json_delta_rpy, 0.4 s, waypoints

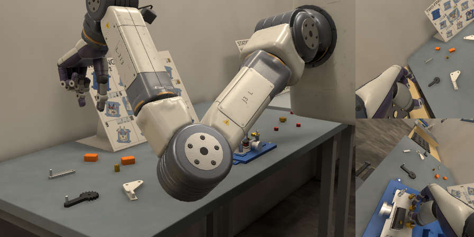R 409 -50 831, 0 0 -100, 14 99 0, 9, tips 15 29 125, 16 62 126, 6 44 71, -10 41 63, -22 39 57. L 355 482 1045, 0 0 -100, -100 0 0, 30, tips 15 -15 125, 15 -77 126, 6 -44 74, -10 -40 66, -22 -39 60. Base. Camera -412 1016 1233, 68 -69 -24, -72 -70 -2

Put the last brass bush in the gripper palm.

{"right": {"position": {"x": 0.1, "y": 0.0, "z": 0.3}, "thumb": {"thumb_x": 0.0, "thumb_y": 1.0, "thumb_z": 0.0}, "index": {"index_x": -0.8, "index_y": 1.2, "index_z": 0.0}, "middle": {"middle_x": 0.0, "middle_y": 0.0, "middle_z": 2.0}, "ring": {"ring_x": 0.0, "ring_y": 0.0, "ring_z": 2.0}, "little": {"little_x": 1.0, "little_y": 0.0, "little_z": 2.0}}, "left": {"grip": 0.10, "thumb": {"thumb_x": 0.9, "thumb_y": -13.9, "thumb_z": -2.0}, "index": {"index_x": 1.1, "index_y": 18.0, "index_z": -3.0}, "middle": {"middle_x": 0.0, "middle_y": 0.1, "middle_z": -1.1}, "ring": {"ring_x": 0.0, "ring_y": 0.0, "ring_z": -1.0}, "little": {"little_x": 1.0, "little_y": 0.0, "little_z": -1.0}}}
